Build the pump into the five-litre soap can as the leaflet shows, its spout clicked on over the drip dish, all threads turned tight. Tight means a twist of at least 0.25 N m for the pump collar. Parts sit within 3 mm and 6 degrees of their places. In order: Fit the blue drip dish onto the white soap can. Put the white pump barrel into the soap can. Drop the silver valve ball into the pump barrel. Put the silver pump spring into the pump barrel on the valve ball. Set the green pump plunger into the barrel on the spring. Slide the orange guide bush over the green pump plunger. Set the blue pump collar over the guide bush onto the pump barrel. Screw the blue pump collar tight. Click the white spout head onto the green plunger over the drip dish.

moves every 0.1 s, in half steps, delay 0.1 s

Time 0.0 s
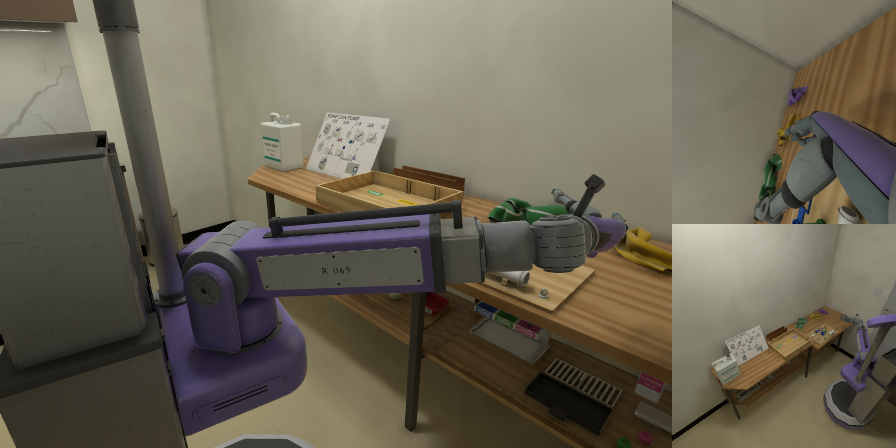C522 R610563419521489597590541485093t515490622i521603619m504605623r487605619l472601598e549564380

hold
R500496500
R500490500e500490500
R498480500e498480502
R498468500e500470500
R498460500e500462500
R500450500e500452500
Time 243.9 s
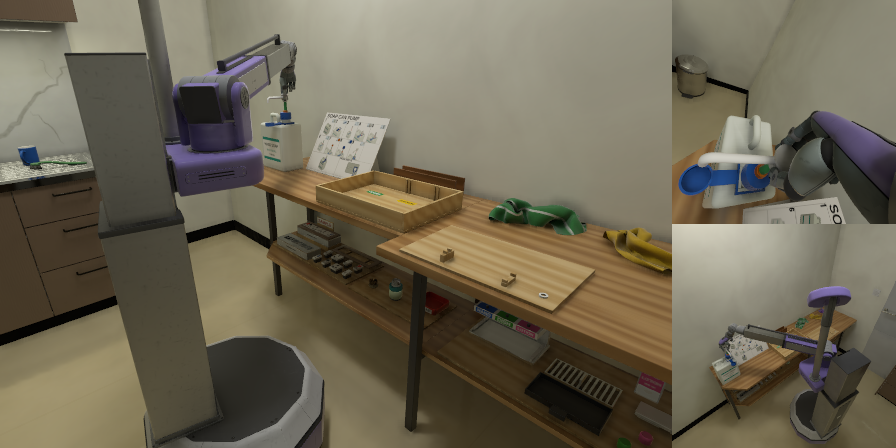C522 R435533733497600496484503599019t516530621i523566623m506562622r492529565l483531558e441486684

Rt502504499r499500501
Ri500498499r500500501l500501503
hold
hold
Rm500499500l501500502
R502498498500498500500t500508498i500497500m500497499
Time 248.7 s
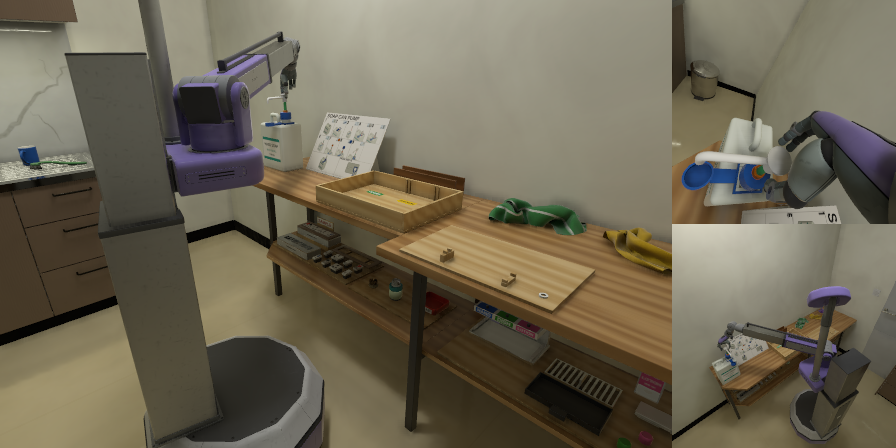C522 R436529734496600495476504597050t515515622i523580623m506579623r491532578l482532570e444482686

R500400474t500490500i500510500m500510500
R500404468t500489500i500511499m500511500
R500424470t500489500i500510498m500511500
R502454480t500489500i500509498m500511500
R500480490t500489500i500509497m500511500
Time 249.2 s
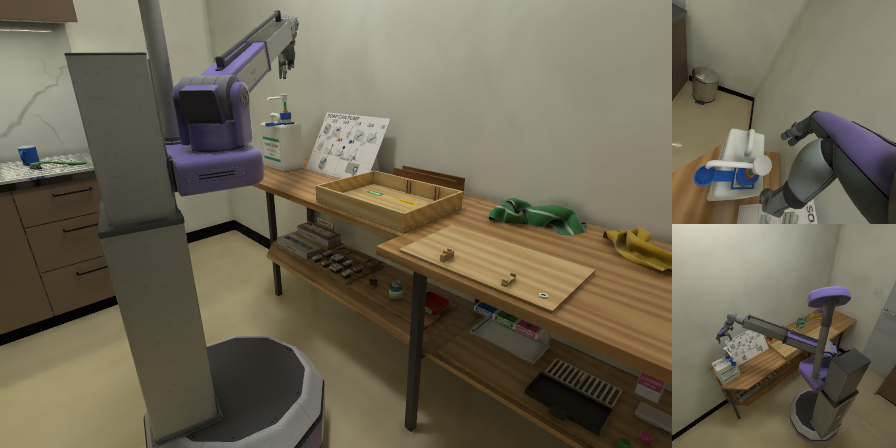C522 R436507728496600495476504597077t515502622i523594622m506594623r491532578l482532570e444463681

Rt500492500i500507498
hold
hold
hold
hold
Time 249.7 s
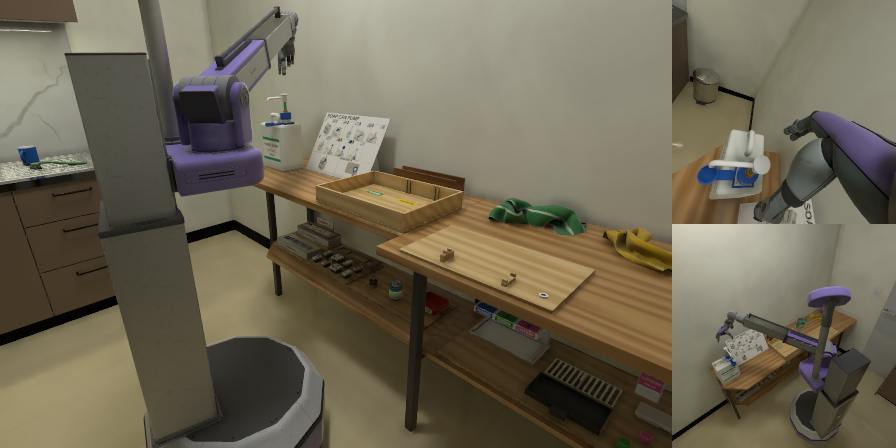C522 R436505728496600495476504597093t515490622i524603619m506605623r491532578l482532570e444461680

hold
hold
hold
hold
hold
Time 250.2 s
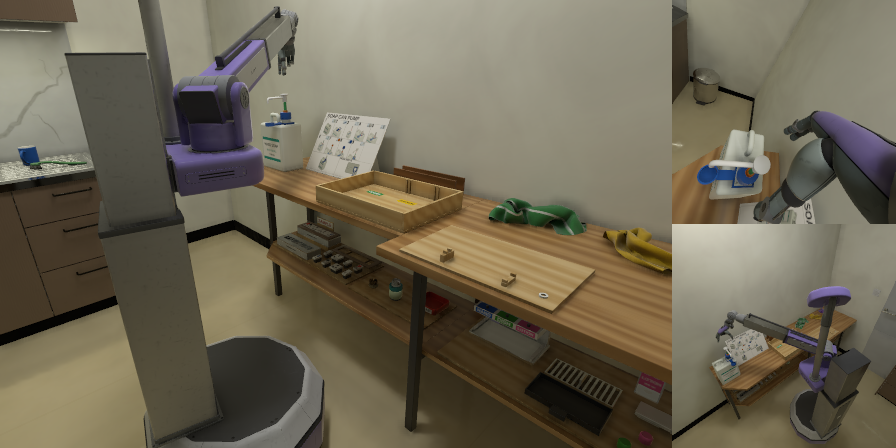C522 R436505728496600495476504597093t515490622i524603619m506605623r491532578l482532570e444461680

done
